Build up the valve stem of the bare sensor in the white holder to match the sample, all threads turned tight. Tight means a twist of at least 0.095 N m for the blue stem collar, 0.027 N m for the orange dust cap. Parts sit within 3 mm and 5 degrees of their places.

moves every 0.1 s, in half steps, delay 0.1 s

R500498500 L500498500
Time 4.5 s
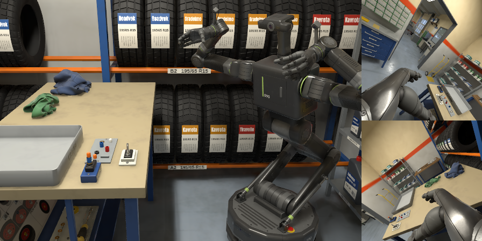C522 R513561667473531409404501528096t515488623i521606624m504606625r487607622l472604602e531601757 L592566552404529500499496600096t515512623i521394624m504394625r487393622l472396602e685597536

R502492501 L502492501
R503480503e499488496 L503480503e494490500
R505462504499500502500e499474496 L505464504499500502500e491480501
R505448504e495464488 L505448504e484470499
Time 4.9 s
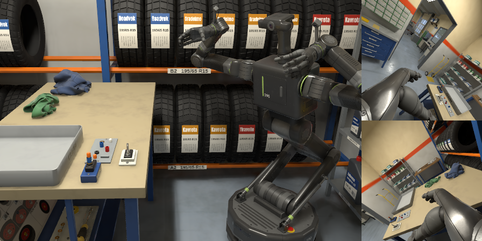C522 R514559667473531409404501528096t515488623i521606624m504606625r487607622l472604602e531600756 L592563552404529500499496600096t515512623i521394624m504394625r487393622l472396602e684596535

R506452502e495464488 L504452501e487468500
R502460501e501466496 L502460501e495468503
R498466499e504470499 L500466500e499472504
R500460500e504464499 L500460500e499466504
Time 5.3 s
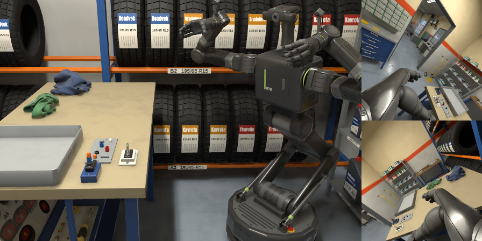C522 R514550667473531409404500528096t515488623i521606624m504606625r487607622l472604602e530592754 L593554553404528500499496600096t515512623i521394624m504394625r487393622l472396602e682590536

R501460498e506462502 L498460499e501464504
R501464498e506466502 L500464500e503468505
R498462499e506464502 L498462499e503464505
R498460499e508462502 L499460497e503464505
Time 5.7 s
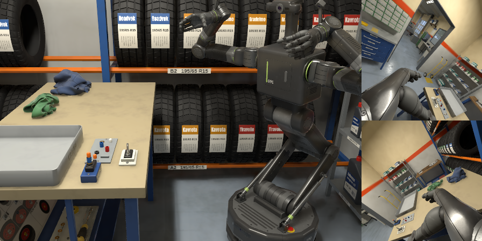C522 R515542667473530409404500528096t515488623i521606624m504606625r487607622l472604602e531585754 L593546553404528500499496600096t515512623i521394624m504394625r487393622l472396602e682583537

R496458499e506458502 L499460497e500464506
R497460497e506458502 L497460497e500464506
R497468497501500498500e512460510 L497466497501500498500e505464506
R497480497e508472507 L497480497e501476504
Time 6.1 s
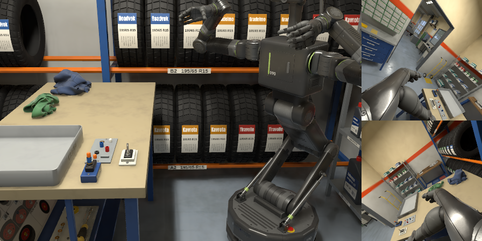C522 R514534667473531409404500528096t515488623i521606624m504606625r487607622l472604602e532577755 L592538552404528500499496600096t515512623i521394624m504394625r487393622l472396602e682575538

hold
hold
hold
hold
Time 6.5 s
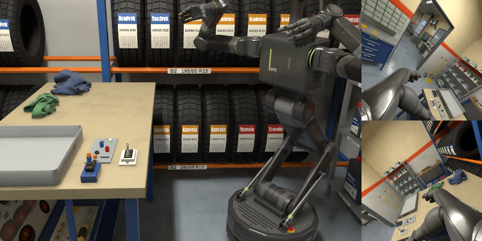C522 R514532667473531409404501528096t515488623i521606624m504606625r487607622l472604602e534574756 L592537552404529500499496600096t515512623i521394624m504394625r487393622l472396602e682573538

hold
L500498500
B503502500
B508505499
R497500495 B515509499
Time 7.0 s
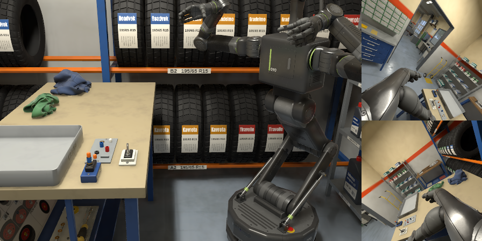C522 R514532667473531409404501528096t515488623i521606624m504606625r487607622l472604602e533574755 L592536552404529500499496600096t515512623i521394624m504394625r487393622l472396602e682573538

B522513498
B528517498
B534520497
B539524497
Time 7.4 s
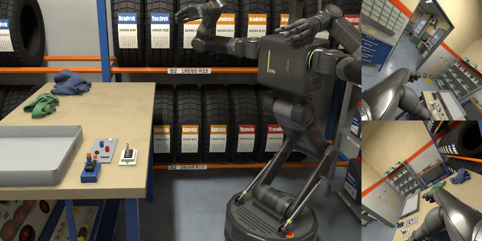C522 R508533656473531409404501529096t515488623i521606624m504606625r487607622l472604602e530574746 L586537541404529501500496600096t515512623i521394624m504394625r487393622l472396602e677573528

B544527496
B548529496
B553531495
B556533495
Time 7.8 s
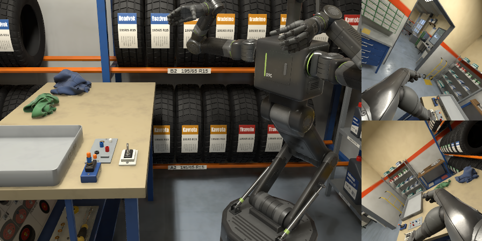C522 R500532637472531409405501530096t515488623i521606624m504606625r487607622l472604602e522574728 L576536521404529502501496600096t515512623i521394624m504394625r487393622l472396602e667573508

B559535495
B560537495
B561537495
B563537495
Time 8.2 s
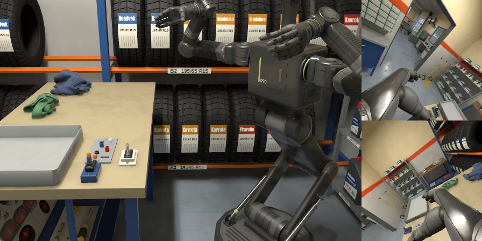C522 R487532611470531410405501531096t515488623i521606624m504606625r487607622l472604602e512574703 L561537494404529503502496600096t515512623i521394624m504394625r487393622l472396602e654573481

B562537495
B561537494
B560536494
B558534495
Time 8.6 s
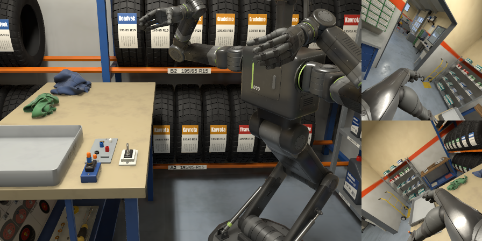C522 R474532585469531410406501533096t515488623i521606624m504606625r487607622l472604602e500574676 L546537467404529505504496600096t515512623i521394624m504394625r487393622l472396602e638572452

B553532496
B551531496
B547528496
B542525496
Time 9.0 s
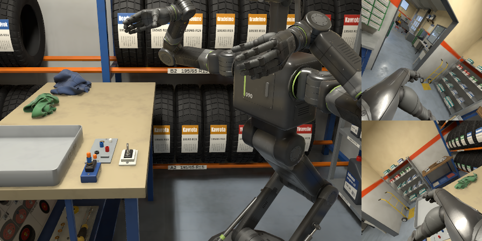C522 R462532562468531411406501534096t515488623i521606624m504606625r487607622l472604602e489574653 L533537443404529506505496600096t515512623i521394624m504394625r487393622l472396602e624573426

B537522497
R503498505 B531519498
B525515498
B518511498
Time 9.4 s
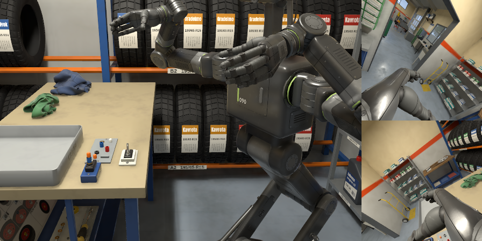C522 R454533547467531411406501535096t515488623i521606624m504606625r487607622l472604602e481574637 L524537427405529507506496600096t515512623i521394624m504394625r487393622l472396602e615573409

B512508499
hold
hold
hold
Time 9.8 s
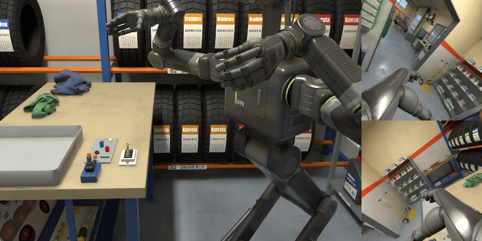C522 R452532543467531411406501535096t515488623i521606624m504606625r487607622l472604602e479574631 L522537423405529507506496600096t515512623i521394624m504394625r487393622l472396602e611572403

hold
hold
hold
hold
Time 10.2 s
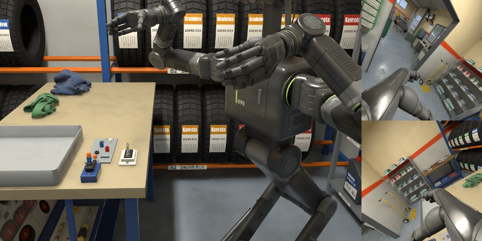C522 R453532544467531411406501535096t515488623i521606624m504606625r487607622l472604602e479574631 L522536424405529507506496600096t515512623i521394624m504394625r487393622l472396602e611572403

hold
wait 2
Ri499500500m500496500
Ri497500500m500476497r500484501l500495502
Ri496500500m501450480r500456492l502471507
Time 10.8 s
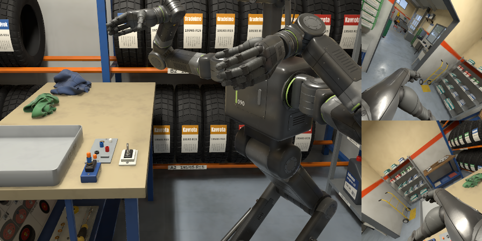C522 R453532544467531411406501535096t515488623i520606624m504603625r487606622l472604602e479574631 L522536424405529507506496600096t515512623i521394624m504394625r487393622l472396602e611572403

Ri495500500m502446456r502439465l506443491
Rm502467457r503454448l507443463
Rm501489475l504469455
Rm500498493l501493468
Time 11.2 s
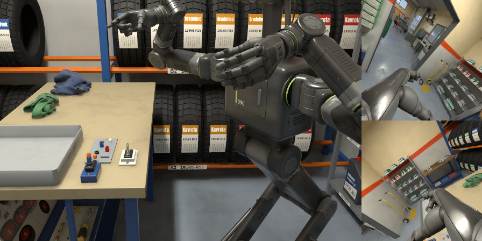C522 R453532544467531411406501535072t515488623i515605624m506545581r490540579l479539581e479574631 L522537424405529507506496600096t515512623i521394624m504394625r487393622l472396602e611572403

Rm500499495l500500490
Rr500501496l501500495
Rr500501496
R501500498r500500498l500500498
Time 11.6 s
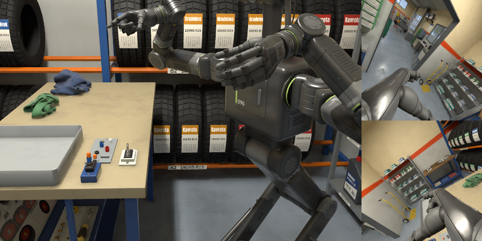C522 R452532544467531411406501535072t515488623i515605624m506544575r490540568l479539561e479574631 L522537424405529507506496600096t515512623i521394624m504394625r487393622l472396602e611572403

R502502492499496497500r500500499
R508506481497490495500
R513512471495484490500l500501500e501502503
R523518461492478485500e501502498
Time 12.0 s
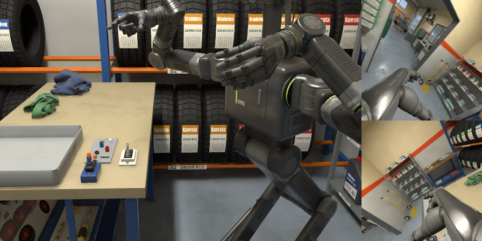C522 R454533542471531409405503531072t515488623i515605624m506544574r490540566l479538559e479574631 L522536424405529507506496600096t515512623i521394624m504394625r487393622l472396602e611572403

R532520451490472478500e498504499
R541522443485466472500e498508499
R551524438482460465500e499506496
R559522437479458458500e497510497
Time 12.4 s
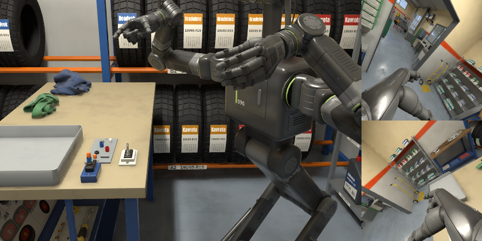C522 R462538531495525403403521510072t515488623i515605624m506544574r490540566l478539559e478575630 L522536424405529507506496600096t515512623i521394624m504394625r487393622l472396602e611572403

R570516438476456451500e497510497
R574508443470454441500e500512500
R576498450466454433500e502512501
R573484460465456422500e499514497
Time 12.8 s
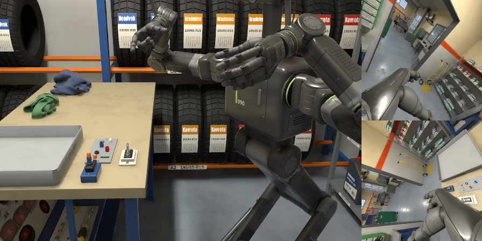C522 R477540519530502405419553475072t515488623i515605624m506544574r490540566l478539559e478577630 L522537424405529507506496600096t515512623i521394624m504394625r487393622l472396602e611572403

R564470470464460413500e499514497
R546458479463462405500e499516496
R524450484463466396500e499516497
R494446492465474391500e499518497
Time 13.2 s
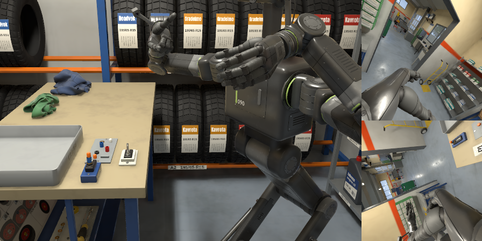C522 R489531514541455421473577442072t515488623i515605624m506544574r490540566l478539559e478579629 L522536424404529507506496600096t515512623i521394624m504394625r487393622l472396602e611572403

R466448496467480385500e497522495
R436458497468486379500e498520493
R409478497471490376500e499520496
R387504499476496375500e501520496
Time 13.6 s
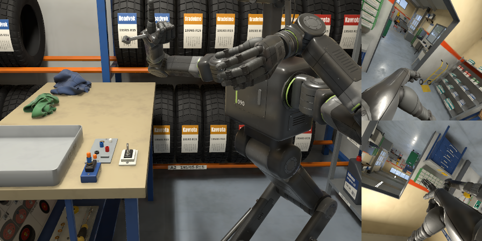C522 R480521513498421438539556427072t515488623i515605624m506544574r490540566l478539559e477583628 L522536424405529507506496600096t515512623i521394624m504394625r487393622l472396602e611573403

R373534498479502372500
R369566497485508374500
R376594495491512380500e502516501
R387618499496516386500e501520496
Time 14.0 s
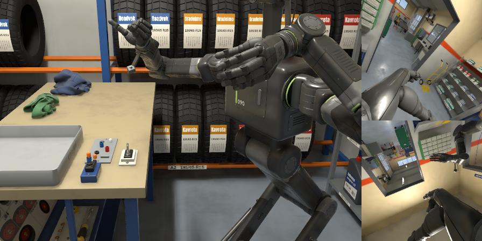C522 R452530513433446449562498422072t515488623i515605624m506544574r490540566l478539559e477586628 L522537424405529507506496600096t515512623i521394624m504394625r487393622l472396602e611572403

R404640500499518387500
R425652504503520394500
R447656509507520402500
R469652513511520411500e503514499
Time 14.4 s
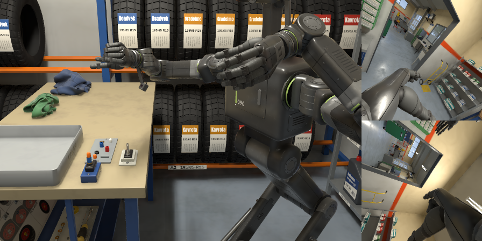C522 R433561514409509459534459415072t515488623i515605624m506544574r490540566l478539559e478590627 L522537424405529507506496600096t515512623i521394624m504394625r487393622l472396602e611573403

R488646519513520418500
R504630520514518429500
R512614521513518437500
R519594519514514448500
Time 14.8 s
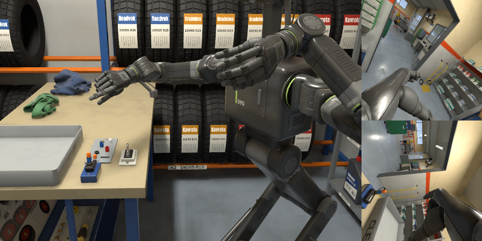C522 R431592518424559474498458409072t515488623i515605624m506544574r490540566l478539559e479592628 L522537424405529507506496600096t515512623i521394624m504394625r487393622l472396602e611572403

R520576517513512458500
R518558516510510468500
R514540510507506479500
R508520507504502489500
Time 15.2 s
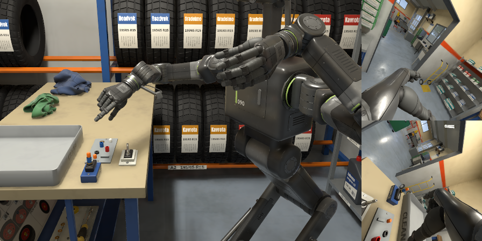C522 R435608522442580485480468407072t515488623i515605624m506544574r490540566l478539559e479593627 L522537424405529507506496600096t515512623i521394624m504394625r487393622l472396602e611572403

hold
R501500503
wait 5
R501496498
hold
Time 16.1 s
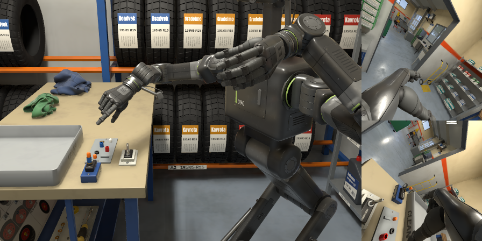C522 R436610522444582486479469407072t515488623i515605624m506544574r490540566l478539559e479593628 L522537424405529507506496600096t515512623i521394624m504394625r487393622l472396602e611572403

hold
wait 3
R499500502501502498500
hold
hold
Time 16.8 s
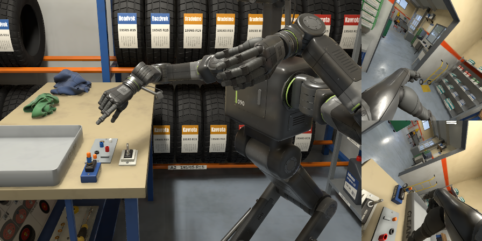C522 R436610522444582486478470407072t515488623i515605624m506544574r490540566l478539559e479593627 L522537424405529507506496600096t515512623i521394624m504394625r487393622l472396602e611572403

hold
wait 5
R496502501505494497500t500504501i500491502
R489506501510488495500t500509502i500485502
R479510502516478488500t500511501i500484497
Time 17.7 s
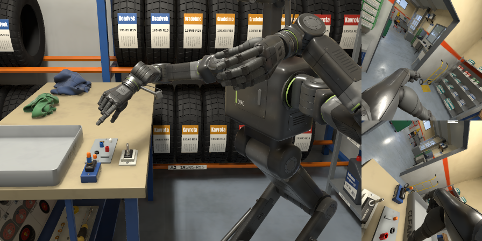C522 R436610522446583487480472406067t515490624i515600625m506544574r490540566l478539559e478593627 L522537424405529507506496600096t515512623i521394624m504394625r487393622l472396602e611572403

R472516504520470481500t500512500i500489492
R465518504522464477500t500510496i501490485
R465520504522462475500t500510490i501490486
R463520503520460475500t500512483i501490491
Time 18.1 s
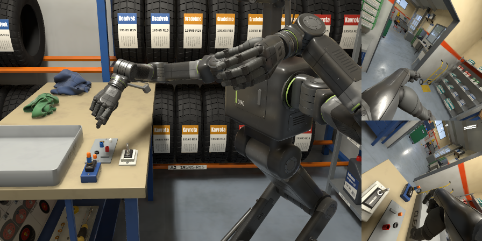C522 R430614523460591489498487401042t515506623i516581613m506544574r490540566l478539559e475591623 L522537424405529507506496600096t515512623i521394624m504394625r487393622l472396602e611572403

R466522502518458474500t500510486i501490497
R466520502516458476500t501511491i501494499
R470518501513462477500t501510497i500495500
R477514501510470482500t500502499i500497499
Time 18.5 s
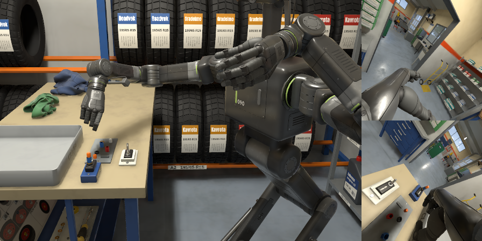C522 R424619524480598492525497403022t516520607i517570608m506544574r490540566l478539559e469592612 L522537424405529507506496600096t515512623i521394624m504394625r487393622l472396602e611572403

R485510502505480489500t500504499i501492497m500500498r500500497l500500498
R493502502502490494500t501500500i500499500m501500500r499500500l501500500
Rt501502500m500500501r500500501
Rt500502499i500499500m500500501r500500501l500500501
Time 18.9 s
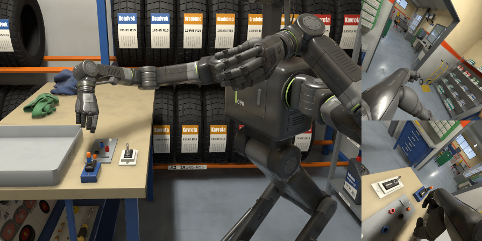C522 R421621524488599493537498407016t517524606i518566607m507544573r490540565l479539559e466592602 L522537424405529507506496600096t515512623i521394624m504394625r487393622l472396602e611572403

Rt500508498i501493497m500500497r500500497l500500498
Rt500501501i500502501m499500500r500499500l500499500
Ri499504502m500500501r500500501l500500501
Ri499505502
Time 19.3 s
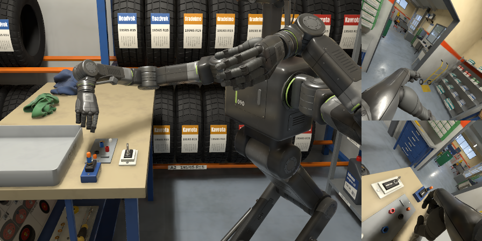C522 R421621524488599493537498407011t517528606i518565607m506543573r490540565l479539559e466592602 L522537424405529507506496600096t515512623i521394624m504394625r487393622l472396602e611572403

Rt500499500
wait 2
R501502503500510500500
R503506503499522496500
R505510506498538493500
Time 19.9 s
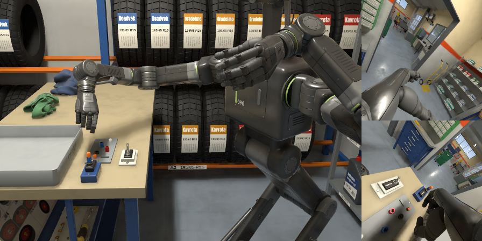C522 R421621524488599494534498406015t517526606i517568608m506544574r490540566l478539560e466592603 L522537424405529507506496600096t515512623i521394624m504394625r487393622l472396602e611572403

R506514506499552491500
R506518508499562489500
R506520508500566487500
R506522508502566488500
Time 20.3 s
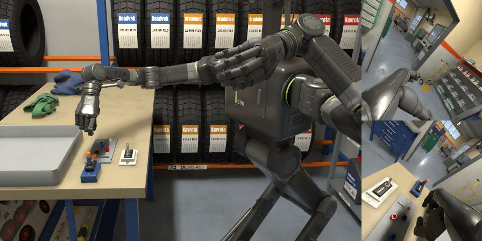C522 R422624525493600497501497400015t517526606i517568608m506544574r490540566l478539560e469594610 L522537424405529507506496600096t515512623i521394624m504394625r487393622l472396602e611572403

R506524506503562490500
R505530506502550494500
R503534503501536496500
R501532503501518496500
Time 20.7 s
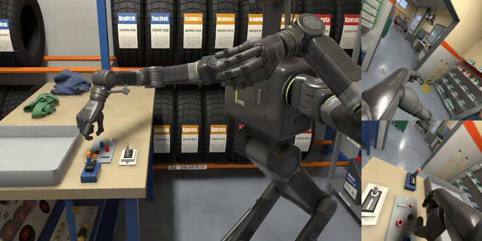C522 R423630527498600500460499408015t517526606i517568608m506544574r490540566l478539560e471594615 L522537424405529507506496600096t515512623i521394624m504394625r487393622l472396602e611572403

R501524503501506498500
R502514501
hold
hold
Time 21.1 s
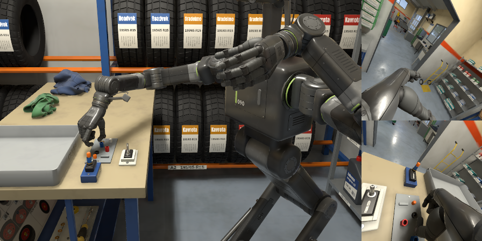C522 R424635527500600500452500412015t517526606i517568608m506544574r490540566l478539560e472596616 L522537424405529507506496600096t515512623i521394624m504394625r487393622l472396602e611572403

hold
hold
R499506502
R499518502
R500530500
